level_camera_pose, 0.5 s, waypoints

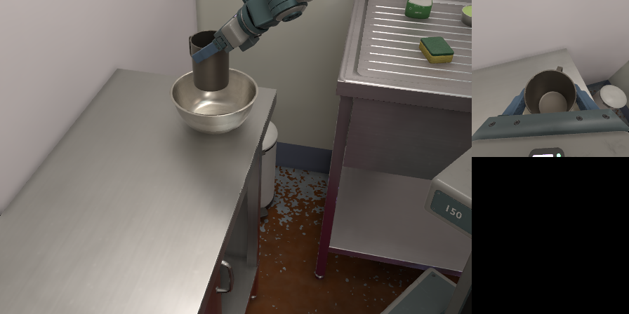R -66 584 1042, -70 64 32, 43 1 90, 83. Camera 1679, -1 66 76, 100 1 0
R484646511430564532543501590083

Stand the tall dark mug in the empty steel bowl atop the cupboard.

R485656510430564532543501590073
